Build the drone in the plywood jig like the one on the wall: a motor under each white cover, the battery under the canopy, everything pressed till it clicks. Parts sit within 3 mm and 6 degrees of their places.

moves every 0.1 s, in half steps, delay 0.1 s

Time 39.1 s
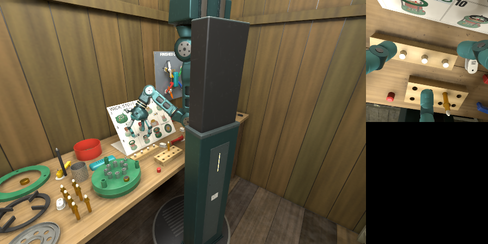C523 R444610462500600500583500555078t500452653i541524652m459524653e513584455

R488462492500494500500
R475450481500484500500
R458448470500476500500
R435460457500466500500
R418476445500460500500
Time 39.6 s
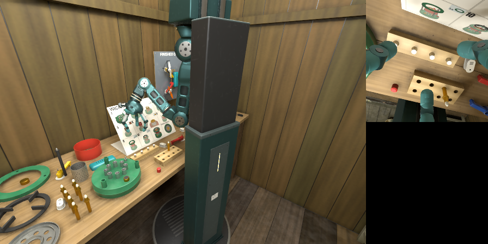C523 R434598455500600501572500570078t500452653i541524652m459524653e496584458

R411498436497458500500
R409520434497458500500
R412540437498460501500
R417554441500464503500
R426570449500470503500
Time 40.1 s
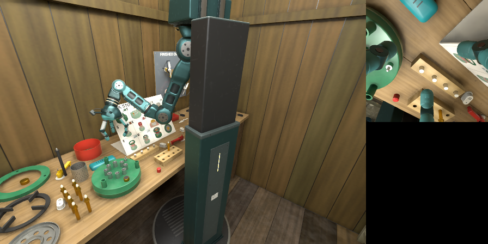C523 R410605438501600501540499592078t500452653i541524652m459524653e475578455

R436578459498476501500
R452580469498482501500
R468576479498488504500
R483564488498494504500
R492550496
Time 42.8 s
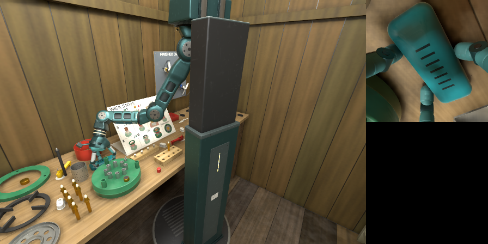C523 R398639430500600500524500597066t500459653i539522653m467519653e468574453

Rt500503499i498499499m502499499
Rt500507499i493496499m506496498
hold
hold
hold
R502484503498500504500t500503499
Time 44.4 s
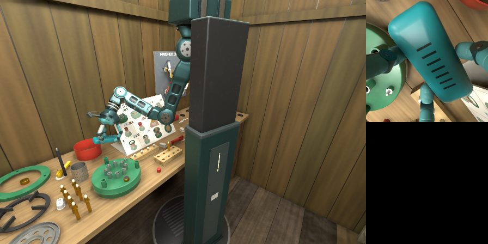C523 R407605438481597487528518594061t500464652i539522653m469518652e482581458

R516454530495508504500
R517448540494510505500
R521442552494514505500
R527440566495518507500
R531442575493520508500
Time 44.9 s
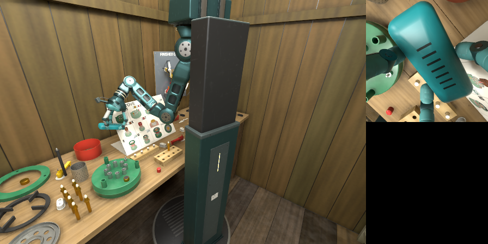C523 R413590451474595484538525589061t500464652i539522653m469518652e484581463

R533450581495522507500
R536458584497522505500
R540466583498524507500
R542474582498524507500
R544484575498522504500
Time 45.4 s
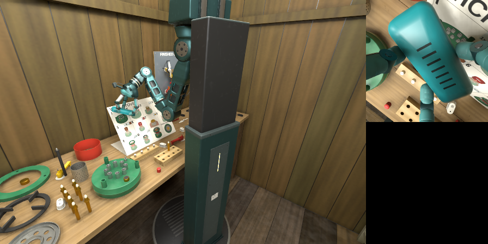C523 R423578474463592487554532578061t500464652i539522653m469518652e489581470

R543492568498520504500
R542496559501520504500
R541500552501520504500
R540504547501518504500
R540506545501516504500
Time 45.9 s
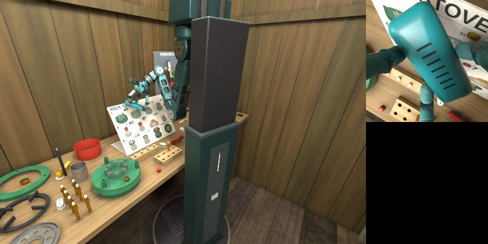C523 R434577490457590494566536566061t500464652i539522653m469518652e497582472

R541508542501516504500
R541510542500518503500
R541512539501518504500
R544514536502516503500
R547514537502518503500
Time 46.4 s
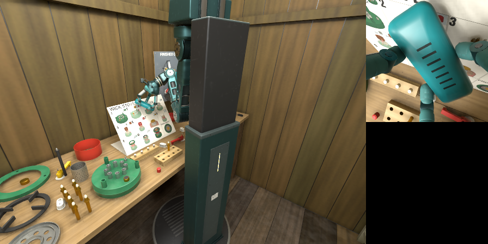C523 R446580501453588501574539555061t500464652i539522653m469518652e504584468

R550516540501520504500
R555520541501522504500
R556522542504522505500
R556522542504522505500
R556522542504524505500
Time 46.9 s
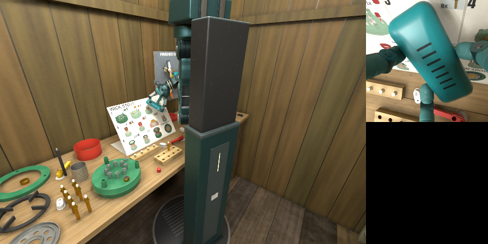C523 R461585513449585513581542540061t500464652i539522653m469518652e508584461

R556522545504524502500
R556524548504522502500
R557526549503522500500
R557524549502522499500
R552522546502518496500
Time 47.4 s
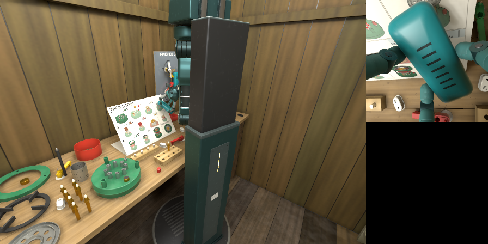C523 R477592527451584526587544523061t500464652i539522653m469518652e509585460

R546522542501514494500
R544520539498512491500
R541520539497512490500
R540520537497510490500
R538522539495508491500
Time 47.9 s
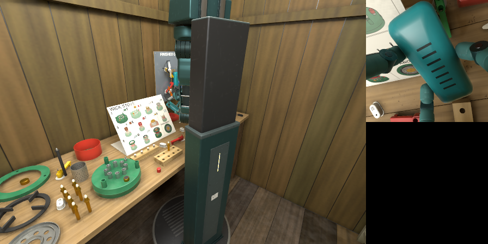C523 R489598538461587529592538512061t500464652i539522653m469518652e511584466

R542526543493508488500
R547532550489506483500
R554538559487506480500
R561544564487506480500
R568544561485504481500
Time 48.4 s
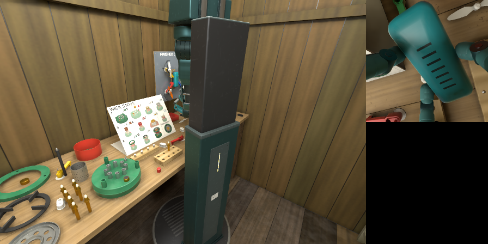C523 R504608552476595521597524503061t500464652i539522653m469518652e516580481

R576540554484504482500
R583536547485506484500
R587532538486506486500
R591526528489508486500
R591520518491510489500
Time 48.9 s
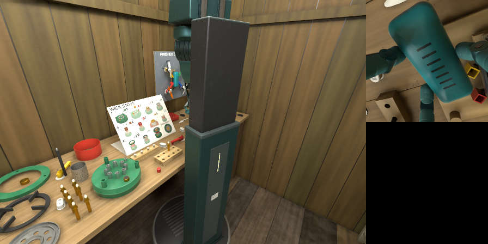C523 R527618564490599508599510495061t500464652i539522653m469518652e526572498

R580516508493510491500
R568512502494508492500
R560510501495508494500
R550508501495508494500
R530504502
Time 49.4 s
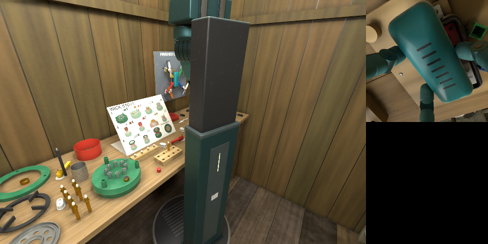C523 R546621565497600502599504487061t500464652i539522653m469518652e534566503

R510502500500502497500
hold
hold
hold
hold
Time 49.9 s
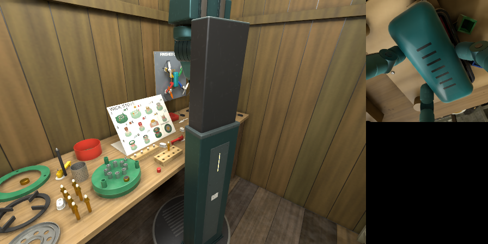C523 R547622565498600502599502486061t500464652i539522653m469518652e534566503

R520504502496504498500
R535506503495506497500
R527504502
R508502501
hold
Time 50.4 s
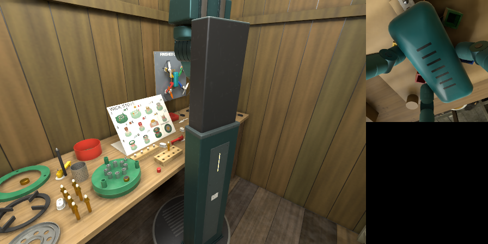C523 R552623565499600500599501483061t500464652i539522653m469518652e537563505

hold
hold
hold
R500508497502502499500
R498514494504502499500
R498514494
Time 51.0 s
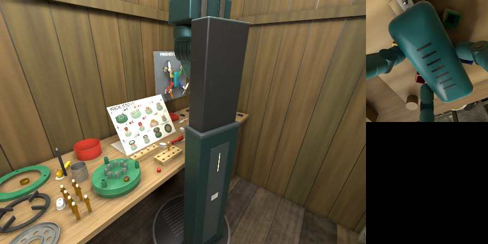C523 R552624565500600501598500482061t500464652i539522653m469518652e536565504

R499512498
R500512500
R500508500
R500504500
hold
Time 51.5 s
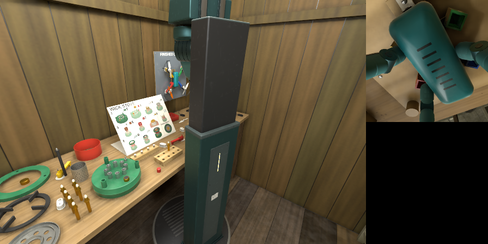C523 R552627564500600502598500482061t500464652i539523653m469518652e536565503

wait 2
Rt500499500i495497499m500500499
Rt500492501i500500499m493504501
Rt500487501i503502500m489507501
Rt500488500i504502500m488507500
Rt500493500m493504500
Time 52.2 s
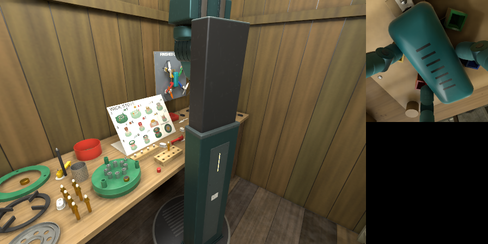C523 R552627565500600502598500482074t500454653i541523652m462522653e536565503

Rt500498500
hold
hold
R500488500
R500474500
R499468498
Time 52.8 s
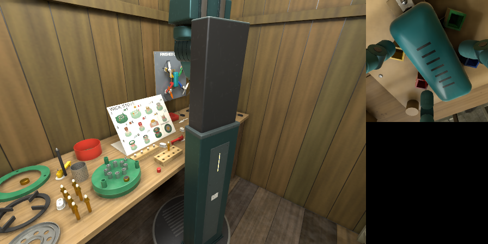C523 R552624565500600502598500482082t500451653i543525652m457525653e536565503

R501472502
R509484511497500500500
R516496518
R512502511497500500500
hold
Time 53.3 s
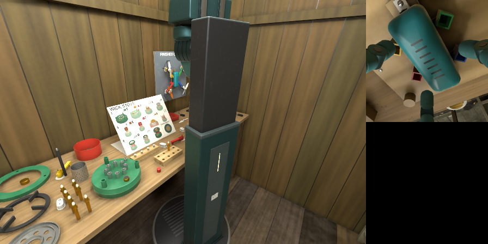C523 R554621567500600500598500482082t500451653i543525652m457525653e538562507

hold
Rt500503500i498499500m502499500
R500500500t500509500i493496500m507496500
Rt500512500i490494500m510494500
Rt500512500i490494500m511494500
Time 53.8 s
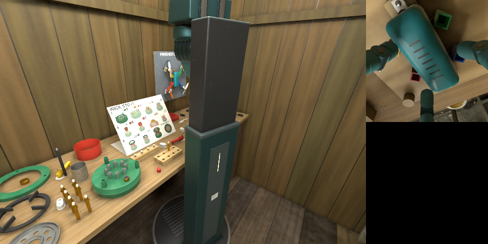C523 R554620567500600500598500482068t500458653i537522652m463522653e538561507

Rt500512500i490494500m511494500
Rt500513500i490494500m511494500
Rt500513500i490494500m511494500
Rt500513500i489494500m511494500
Rt500506500i489494500m511493500
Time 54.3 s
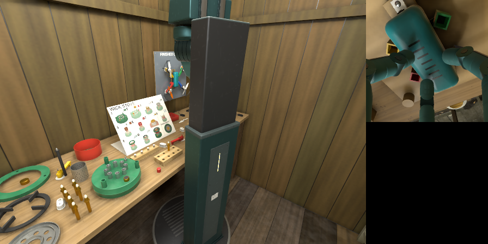C523 R554620567500600500598500482031t500478653i523513653m478512653e538561507

Rt500506500i491495500m505497500
Ri495497500m505497500
Rt500503499i497498499m504498498
Rt500506497i493496496m509495496
R500506500t500501500i499499500m501499500
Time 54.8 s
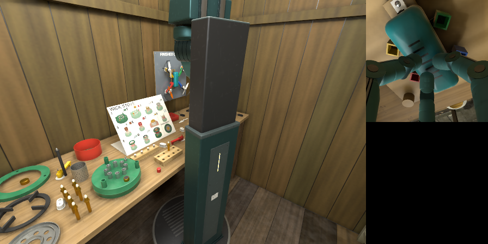C523 R554621567500600500598500482012t500486652i513507652m488507651e538561507

R500512500t500499501
R500518500
R500524500
R500532500m498501501
R500540500t500498501i502501501m497502501
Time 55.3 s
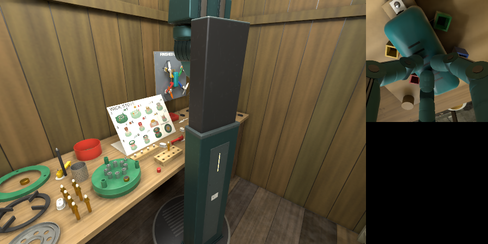C523 R554622567500600501598500482010t500486652i512507652m489507651e539560507

R500540500
Rt500497502m497502502
Rt500499501i499499500m501500500
Rt500503499i495497498m505497498
R498536501t500506498i491495496m509495496
R500520500t500506498
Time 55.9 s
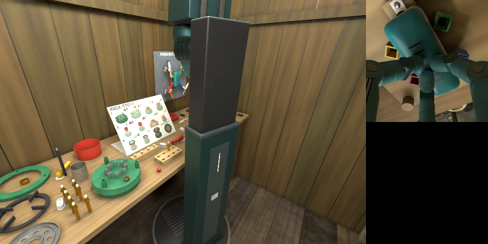C523 R554623567499600501599501483003t500489649i508505649m492504649e539560508

R503498500
R494472499499504498500t500497501i502501500m498501500
R474452500500504500500t500487503i511507503m488507503
R440456499500504500500t500481503i518510503m482510503
R413470500499508498500t500484502i516509503m484509503
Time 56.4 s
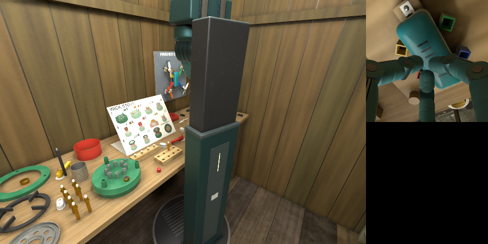C523 R548615567500600500598500480022t500479652i516509651m484509651e534564505

R403482503500510500500
R405486506500508500500
R418490503500506500500m498501500
R430490502498506501500
R443492502
